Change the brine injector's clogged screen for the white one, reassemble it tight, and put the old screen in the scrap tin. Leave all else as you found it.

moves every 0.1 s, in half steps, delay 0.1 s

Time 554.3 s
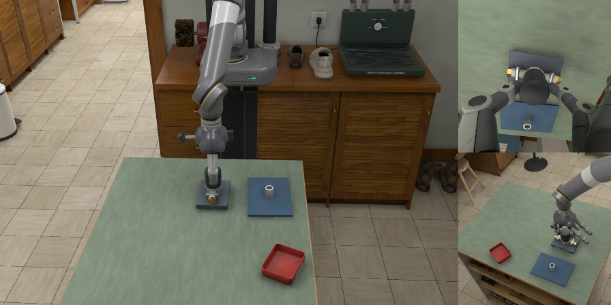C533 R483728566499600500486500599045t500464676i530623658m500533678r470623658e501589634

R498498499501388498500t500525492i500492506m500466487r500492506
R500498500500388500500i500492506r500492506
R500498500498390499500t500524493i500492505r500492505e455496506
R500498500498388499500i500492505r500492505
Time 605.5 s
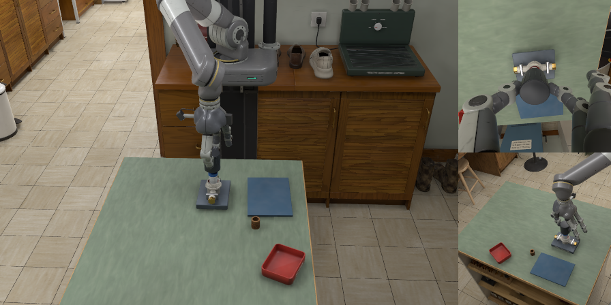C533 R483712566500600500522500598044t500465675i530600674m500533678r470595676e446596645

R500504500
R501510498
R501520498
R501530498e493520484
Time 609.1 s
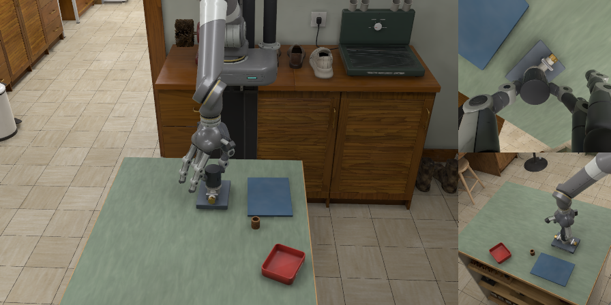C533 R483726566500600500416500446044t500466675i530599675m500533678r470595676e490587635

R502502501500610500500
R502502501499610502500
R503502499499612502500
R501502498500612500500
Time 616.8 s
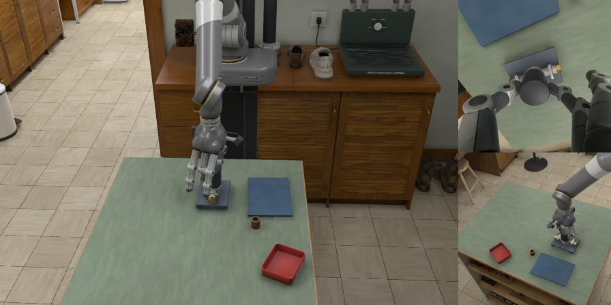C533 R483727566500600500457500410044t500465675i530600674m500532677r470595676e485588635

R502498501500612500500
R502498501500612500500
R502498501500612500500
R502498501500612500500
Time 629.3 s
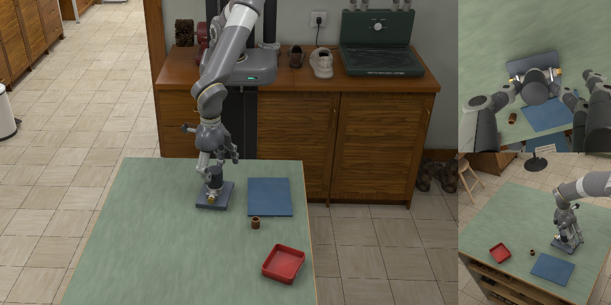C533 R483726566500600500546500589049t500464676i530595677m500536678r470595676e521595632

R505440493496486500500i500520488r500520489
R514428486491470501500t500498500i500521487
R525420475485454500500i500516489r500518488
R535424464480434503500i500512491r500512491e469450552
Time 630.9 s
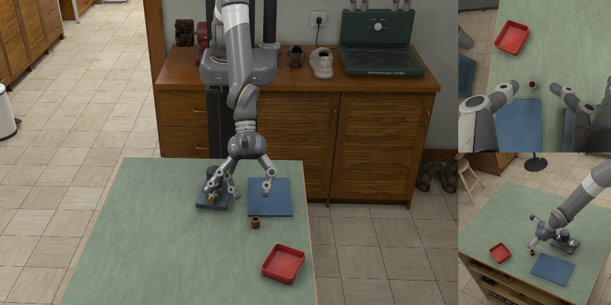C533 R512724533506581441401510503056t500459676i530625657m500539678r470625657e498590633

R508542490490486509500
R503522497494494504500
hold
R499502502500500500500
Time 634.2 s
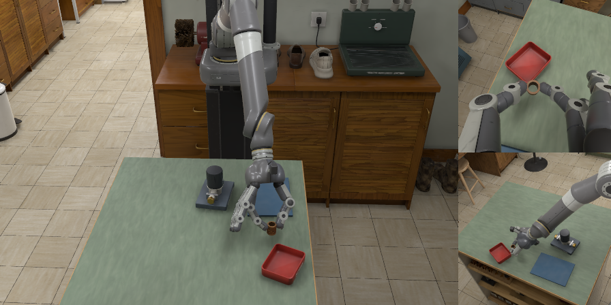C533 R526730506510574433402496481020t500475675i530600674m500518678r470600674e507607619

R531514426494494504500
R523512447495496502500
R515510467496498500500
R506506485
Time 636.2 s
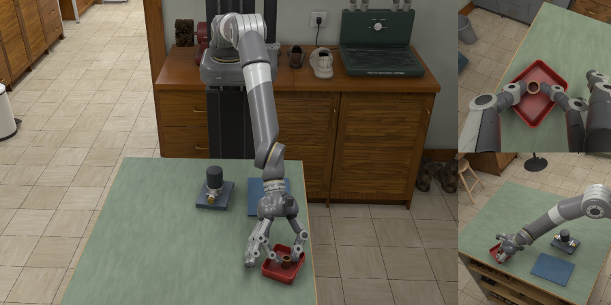C533 R533743488512571431403493476020t500475675i530600675m500518678r470595676e512629610

hold
Rt500506498m500491497
Rt500502499m500497499
Rt500499500m500501500
R500496500t500498500m500502500
R500488500t500497500m500503500
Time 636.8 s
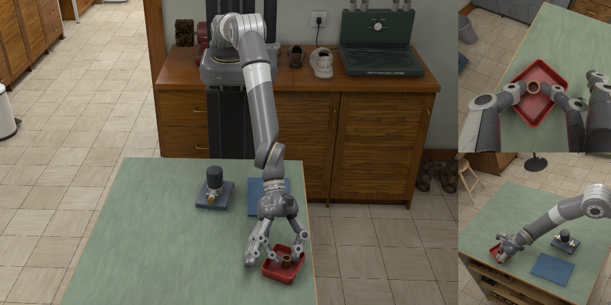C533 R533743488512571430403493476022t500474675i530600675m500519678r470595676e512629610

R500478500t500495500m500504500
R499464502t500487500i500512493m500515500r500514492
R498448506t500481500i500515491m500521500r500519489
R497432512t500485501r500520488
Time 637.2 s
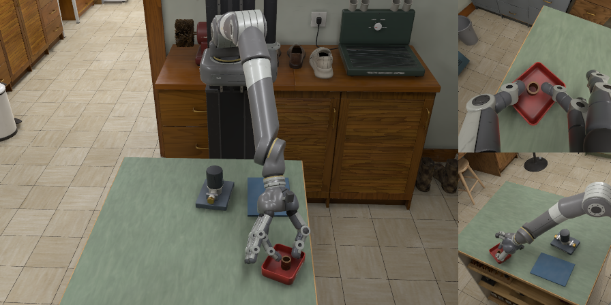C533 R533738488512571430403493476032t500469675i530602674m500524678r470597675e512625611

R497422518t500492500i500508494m500511500r500517488
R497414525500500500500i500505496r500512491
R495414530i500505496
R495422528i500505496r500504496
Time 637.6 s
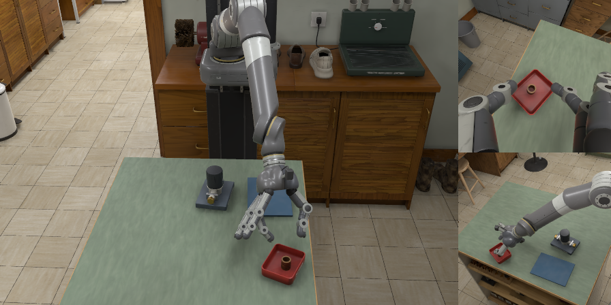C533 R533721492512570430403493476063t500455676i530614666m500542678r470620661e511611617

R498434523i500505496
R498454516i500505496r500501499
R496472509i500505496r500505496
R499488504i500505496r500505496
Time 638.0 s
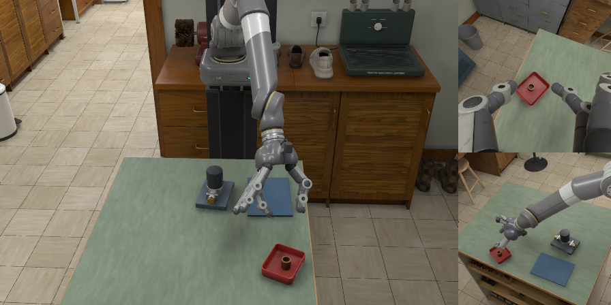C533 R532707498512570430403493476064t500455676i530618663m500542678r470620661e511600625

Ri500505495r500503497
hold
Ri500504496
Rr500503497
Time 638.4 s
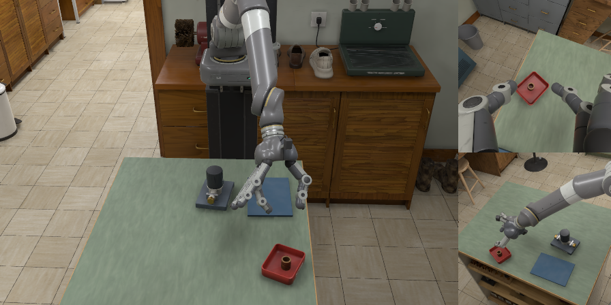C533 R532705498512571430403493476064t500455676i530621661m500542678r470623659e511599626

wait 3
Ri500505496
hold
hold
Ri500501499
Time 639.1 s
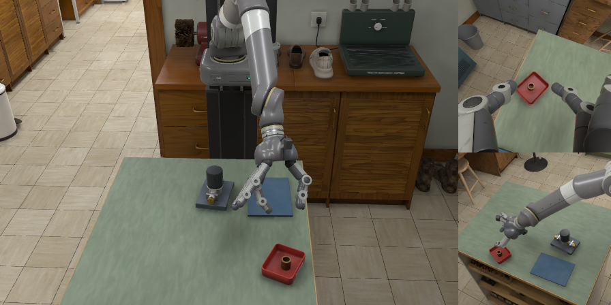C533 R532705498512571430403493476064t500455676i530624658m500542678r470622659e511599626

hold
hold
hold
hold
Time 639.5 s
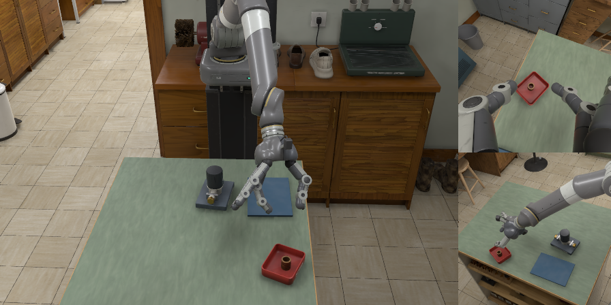C533 R532705498512571430403493476064t500455676i530625656m500542678r470622659e511599626

hold
hold
hold
hold
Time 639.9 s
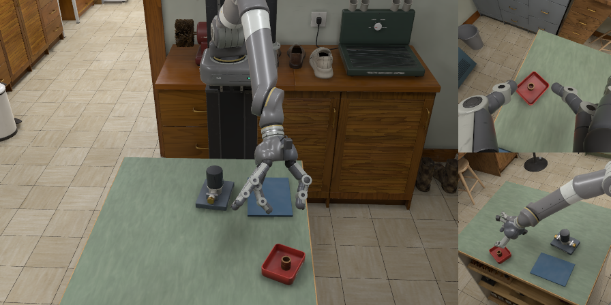C533 R532705498512571430403493476064t500455676i530625656m500542678r470622659e511599626

done
